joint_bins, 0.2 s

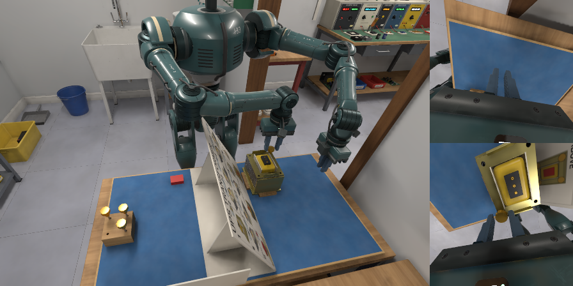R joints 80 -1 -92 83 -100 87 103, 406 91 133, 0 0 -100, -33 -94 0, 31. L joints 88 36 -106 77 -88 72 117, 541 226 104, 0 0 -100, 97 -23 0, 13. Torso joints 493. Base. Camera 869 -382 693, -67 34 -66, 42 91 4

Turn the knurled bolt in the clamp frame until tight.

131 128 124 128 132 125 38 71 128 128 128 128 128 128 128 31 128 128 128 128
